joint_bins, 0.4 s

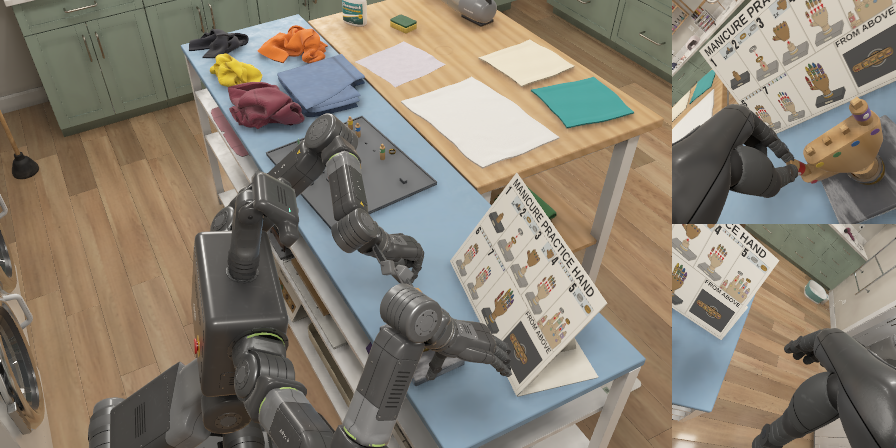R joints 155 69 -85 94 -83 109 -154, 412 -401 322, 0 0 -100, 100 0 0, 96, tips 15 -12 123, 21 106 124, 4 106 125, -13 107 122, -28 104 102. L joints 141 6 -88 104 90 -100 108, 424 -60 180, 6 1 -100, -98 -21 -6, 0, tips 15 -38 124, 17 -54 126, 6 -45 63, -11 -43 56, -22 -42 51. Torso joints 145. Base. Camera 90 -1026 1296, 14 72 -68, 97 -23 -5

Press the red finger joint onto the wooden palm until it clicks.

128 128 128 128 128 128 128 255 128 128 128 128 128 128 128 128 128 128 128 128 128 128 128 126 128 126 131 126 129 132 0 128 128 128 128 128 128 128 128 128 128 128 128 128 128 128 128 128 128 128
